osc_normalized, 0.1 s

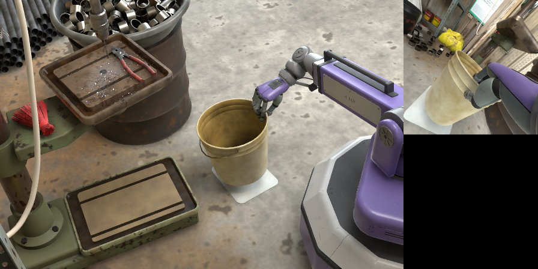R 500 -183 248, 21 28 -94, 57 75 35, 0, tips 17 42 121, 24 57 122, 4 53 122, -12 54 118, -26 62 108. Camera 122 1078 1479, 31 -64 -70, -93 -37 -7

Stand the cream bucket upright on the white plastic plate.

[-0.013, -0.004, -0.048, 0.002, -0.001, 0.005, 1.00, 0.000, 0.000, 0.000, 0.000, 0.000, 0.000, 0.000, 0.000, 0.000, 0.000, 0.000, 0.000, 0.000, 0.000, 0.000]
